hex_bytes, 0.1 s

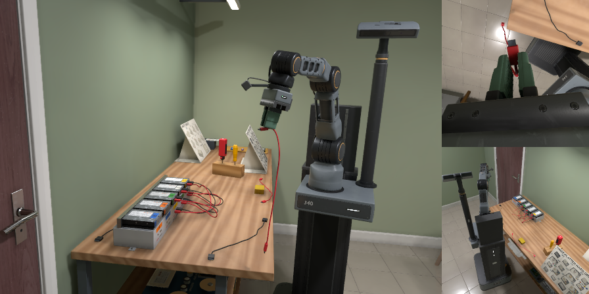R 151 134 1024, -23 97 -8, -29 0 96, 11. Base. Camera 598, 1 20 98, 100 -3 0

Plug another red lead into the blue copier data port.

800800800800800800FEE948806898
